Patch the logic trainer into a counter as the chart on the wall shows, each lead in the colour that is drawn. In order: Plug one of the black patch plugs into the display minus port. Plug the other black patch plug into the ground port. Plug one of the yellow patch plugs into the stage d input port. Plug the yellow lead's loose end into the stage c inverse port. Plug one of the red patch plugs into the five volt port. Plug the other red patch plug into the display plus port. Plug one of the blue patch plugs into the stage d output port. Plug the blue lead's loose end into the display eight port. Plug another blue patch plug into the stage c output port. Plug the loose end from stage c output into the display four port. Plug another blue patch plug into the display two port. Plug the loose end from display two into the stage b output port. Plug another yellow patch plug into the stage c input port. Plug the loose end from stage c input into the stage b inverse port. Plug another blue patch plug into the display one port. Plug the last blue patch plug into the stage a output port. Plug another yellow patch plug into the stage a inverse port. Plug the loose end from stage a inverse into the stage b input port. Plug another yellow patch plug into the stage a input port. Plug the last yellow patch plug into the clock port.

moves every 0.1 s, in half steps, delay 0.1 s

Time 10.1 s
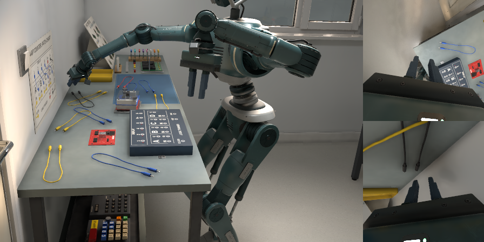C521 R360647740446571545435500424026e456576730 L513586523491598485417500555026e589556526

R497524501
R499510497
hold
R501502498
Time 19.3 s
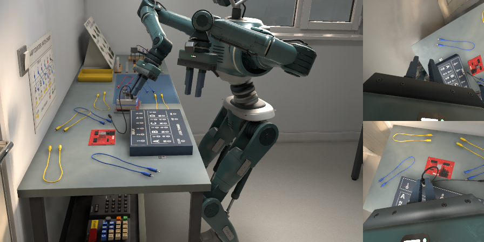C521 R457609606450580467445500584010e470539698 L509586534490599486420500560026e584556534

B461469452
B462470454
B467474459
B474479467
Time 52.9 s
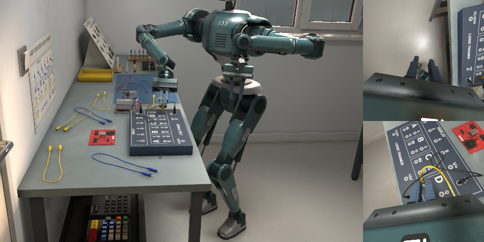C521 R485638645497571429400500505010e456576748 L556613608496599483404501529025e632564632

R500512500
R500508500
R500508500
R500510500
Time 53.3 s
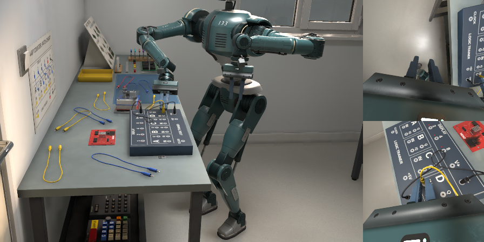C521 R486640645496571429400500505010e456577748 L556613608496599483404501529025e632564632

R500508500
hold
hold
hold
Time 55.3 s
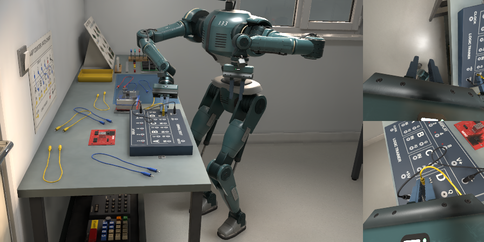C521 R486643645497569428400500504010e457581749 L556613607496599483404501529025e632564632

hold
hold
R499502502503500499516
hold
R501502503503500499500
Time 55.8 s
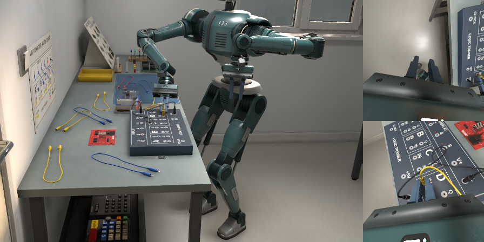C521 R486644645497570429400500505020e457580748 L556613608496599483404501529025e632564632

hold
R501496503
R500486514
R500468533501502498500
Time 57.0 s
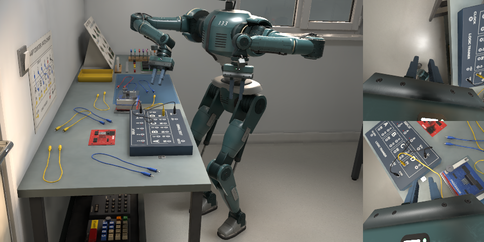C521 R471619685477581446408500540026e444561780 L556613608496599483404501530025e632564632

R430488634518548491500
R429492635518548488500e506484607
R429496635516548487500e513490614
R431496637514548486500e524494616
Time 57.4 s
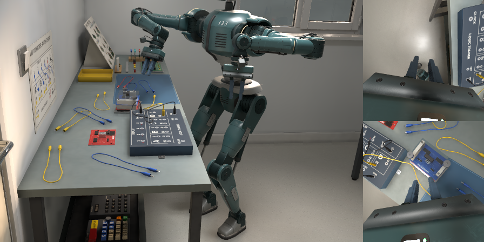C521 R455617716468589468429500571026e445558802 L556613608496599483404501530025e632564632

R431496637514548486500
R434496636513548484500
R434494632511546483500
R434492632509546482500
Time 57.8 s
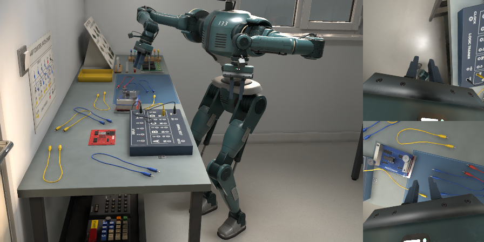C521 R441616743470594486456499590026e453560826 L556613608496599483404501529025e632564632

R435490630507546483500
R439488625506544484500
R447486609504536486500
R456486588503528488500
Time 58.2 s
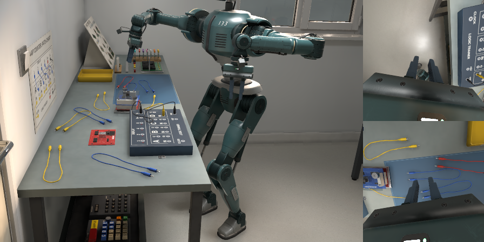C521 R430614767478597497483499598026e464564841 L556613608496599483404501530025e632564632

R470490559503520492500
R481494536502514497500
R492496516501506498500
hold
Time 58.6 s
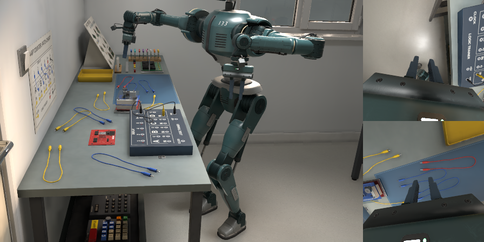C521 R425612778483599501496498600026e467565845 L556613608496599483404501529025e632564632

hold
L498500503
L489504517504498501500
L477510535510496499500
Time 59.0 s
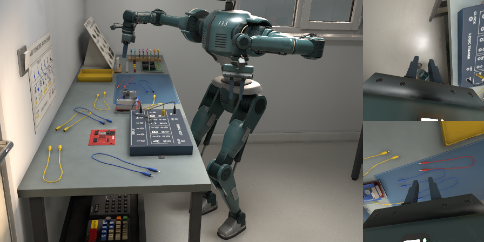C521 R425612778483599501496498600026e467565845 L556613608496599484404501529025e631564632

L457518568517492497500
L439522596522490496500
L426518614525488495500e418462467
L422514621526488493500e406460469
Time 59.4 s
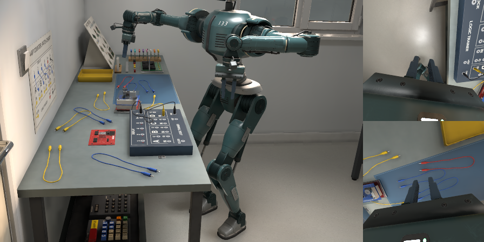C521 R425612778483599501496498600026e467565845 L546617624499600496403500524025e619558626

L421510623528488494500e397466475
L419508622527488496500e395474481
L418504623527488496500e393482487
L418502623527488499500e392486496
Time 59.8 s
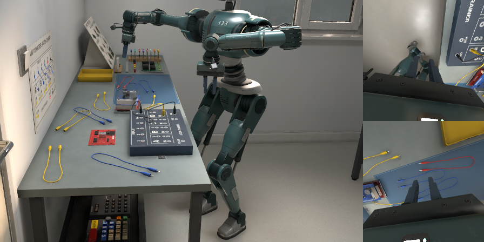C521 R425612778483599501496498600026e467564845 L530619649503599514401501515025e597552622

L417502625527488499500
L416500622527488499500
L416500622527488499500
L415502621526488501500e392510525
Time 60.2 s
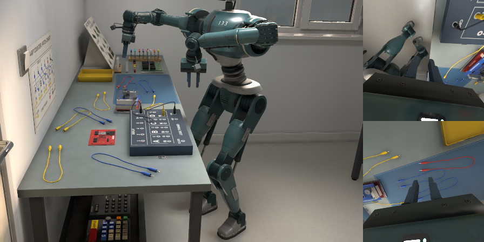C521 R425612778483599501496498600026e467565845 L513619675503594533400501507025e574553624

L415506621525488502500e399516529
L413510620525488502500e403528534
L414516618525488502500e406538541
L415522617527490503500e407546549
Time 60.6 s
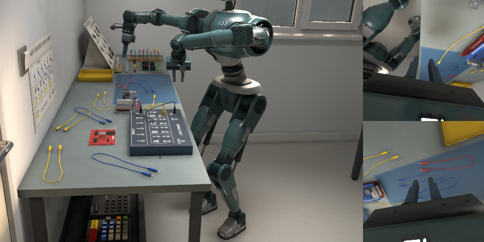C521 R425612778483599501496498600026e467565845 L496621700500587550400501499025e553558632

L418534616524490504500e413552555
L420548610524488504500e422562559
L425566602521490504500
L432580587518490505500
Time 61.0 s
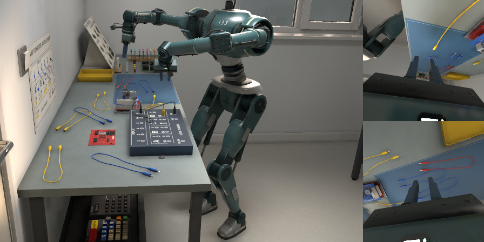C521 R425612778483599501496498600026e467565845 L478631727495576565400501491025e536570644

L449584567514492504500
L463582545509494504500
L478564522
L490542508
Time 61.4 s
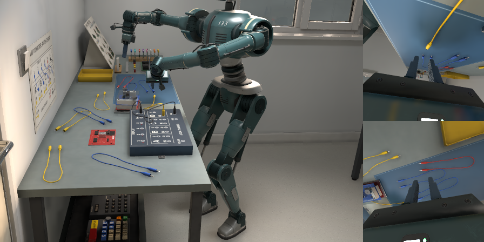C521 R425612778483599501496498600026e467565845 L470645738492571570401501488025e530585654

L496520499
hold
hold
hold
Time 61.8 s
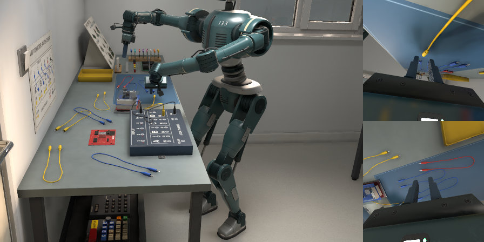C521 R425612778483599501496498600026e467565845 L470649738491571570401500487025e530586655

hold
L500502500500498500500
L498506503500496500500
L497510505500494500500
L497510505500492500500
L498510503
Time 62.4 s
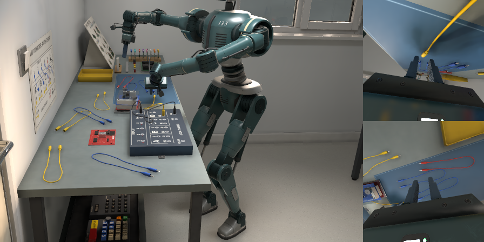C521 R425612778483599501496498600026e467565845 L469651739489571570401500484025e530587655

L499512502
L500514500
L500512500
L500512500
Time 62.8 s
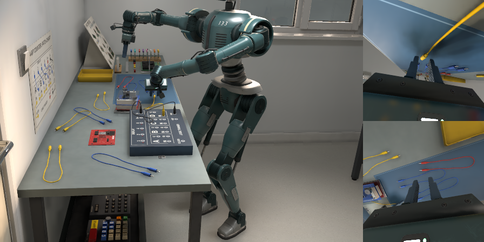C521 R425612778483599501496498600026e467565845 L469653739487571569402500482025e530588656

L500512500
L500512500
L500512500
L500500500
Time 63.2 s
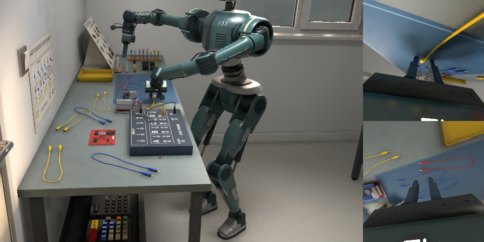C521 R425612778483599501496498600026e467565845 L469655739487571570402500482025e531590656

hold
hold
hold
hold
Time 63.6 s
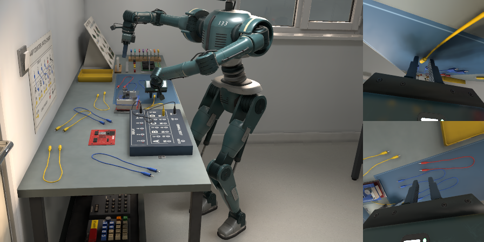C521 R425612778483599501496498600026e467565845 L469655739487571569402500482025e530589656

hold
L500500500500500500474
hold
hold
hold
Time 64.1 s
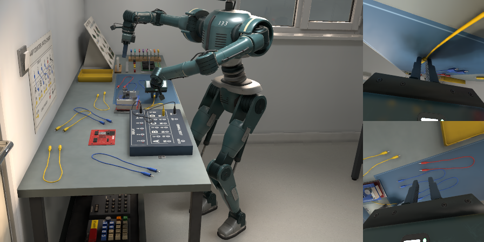C521 R425612778483599501496498600026e467565845 L469655739487571569402500482010e530589656

hold
hold
L500492500
L500474500501500498500
L502446497498502499500
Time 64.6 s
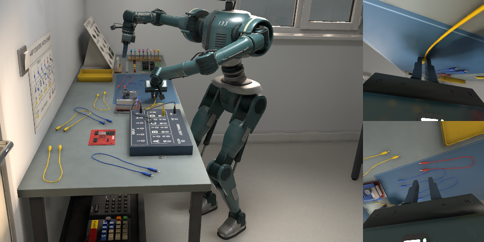C521 R425612778483599501496498600026e467565845 L469652739488571570402500482009e530588656

L506412487494506498500
L513392470487514498500
L521388447477526499500
L530398422465538498500
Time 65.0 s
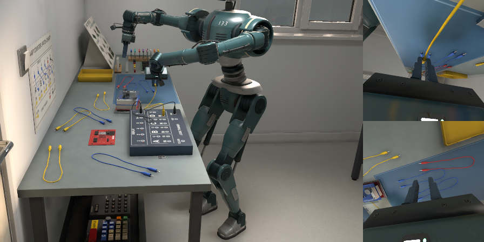C521 R425612778483599501496498600026e467565845 L471632733494577563400499492009e530572651

L538410403458544498500
L542428386453548502500e522404486
L544450373451552508500e532414481
L544466361450556515500
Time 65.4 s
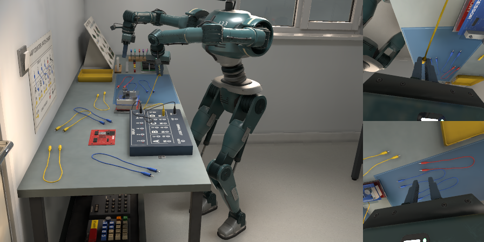C521 R425612778483599501496498600026e467565845 L480617710508593535403499525009e535553647

L542480357450556517500
L541488355451556523500
L539494355453554527500e580460452
L536498358457554532500e599468445
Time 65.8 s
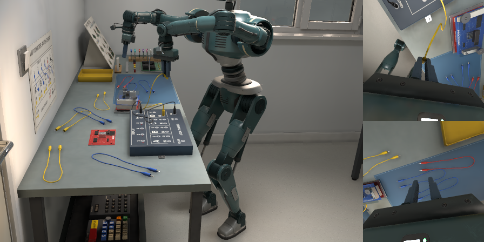C521 R425612778483599501496498600026e467565845 L488613681498600499420499561009e548543638

L534500362461554537500e615486442
L533502363465554539500e634506440
L531504370470554542500e652528445
L526508381473554547500e664550455
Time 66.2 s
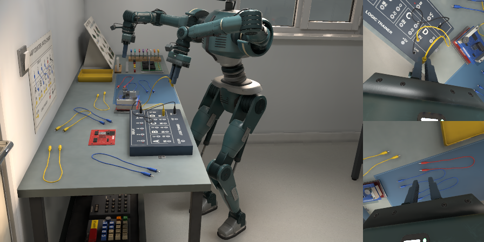C521 R425612778483599501496498600026e467565845 L494614653466592481450499587009e576543626

L524520396478556551500e667568472
L515544419483550547500
L507582447490536537500
L487598472494522523500
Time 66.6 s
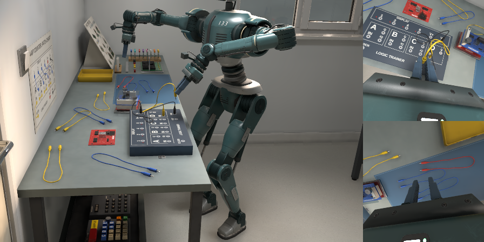C521 R425612778483599501496498600026e467565845 L498623636434574489483499598009e603558622

L459582485
L443550491
L448522495500500500500
L469506496
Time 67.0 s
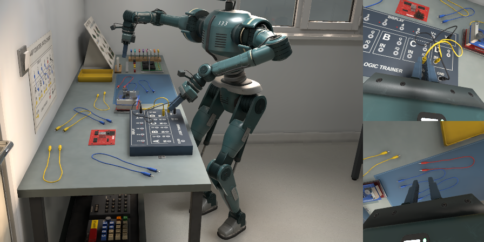C521 R424612778483599501496498600026e467565845 L489635633430571491487500599009e593564621

hold
L497498501
hold
hold
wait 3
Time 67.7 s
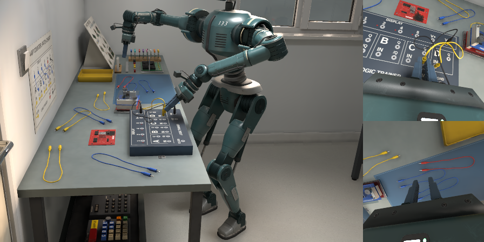C521 R425612778483599501496498600026e467565845 L487635633430571491487500599009e592564621

L496508502
L495516504
L496518502
L498514499
L500510500
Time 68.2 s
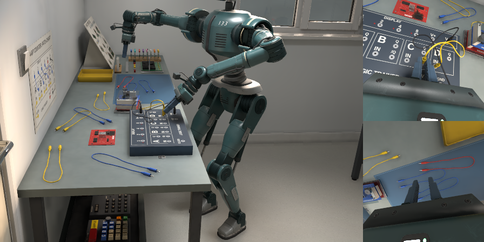C521 R425612778483599501496498600026e467565845 L487638634430571491487500599009e590566621

L500508500
L500508500
L500510500
L500508500
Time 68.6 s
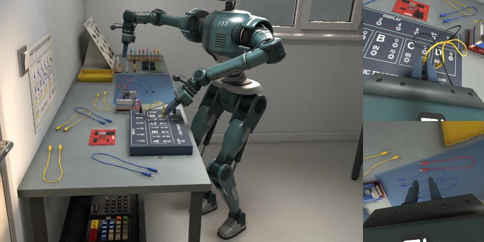C521 R425612778483599501496498600026e467565845 L487640634430571491487500599009e590567621

hold
hold
L500502500
L500496500
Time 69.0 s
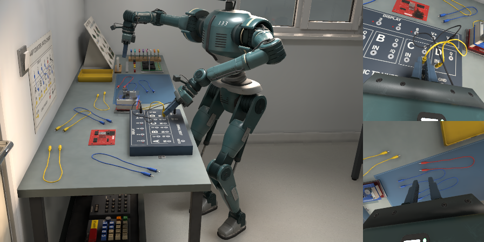C521 R425612778483599501496498600026e467565845 L487640634430571491487500599009e590567621

L496492499
L493494500
L496502499
L500504500
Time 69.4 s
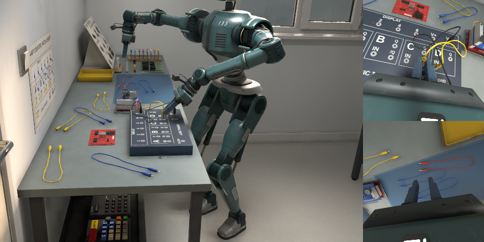C521 R425612778483599501496498600026e467565845 L486639634430571491487500599009e589567621

L500508500
L500510500
L500512500
hold
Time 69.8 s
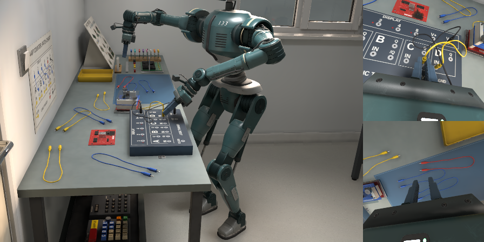C521 R425612778483599501496498600026e467565845 L486639634430570491487500599009e590567621

hold
L500504500
L500496500
L504494501
L509496501
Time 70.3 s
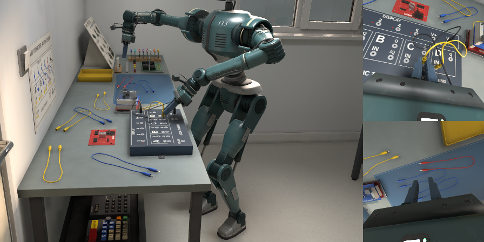C521 R425612778483599501496498600026e467565845 L486639634430571491487500599009e590567621

L509500501
L504504501
L500508500
L500512500
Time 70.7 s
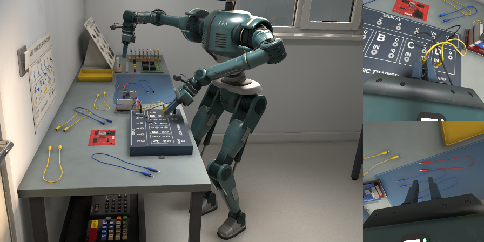C521 R425612778483599501496498600026e467565845 L487639634430571491487500599009e591567621

hold
hold
hold
hold
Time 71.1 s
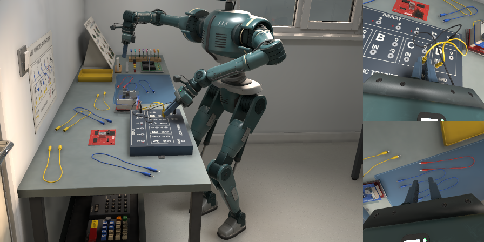C521 R425612778483599501496498600026e467565845 L487640634430571491487500599009e591568621

hold
L502506501
L502508501
L503512499
L504516501
L504518501
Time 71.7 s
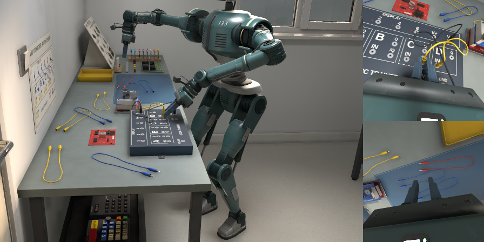C521 R425612778483599501496498600026e467565845 L487641634430570491487500599009e591569621

L504518501
L504522501
L504524501
L506526502
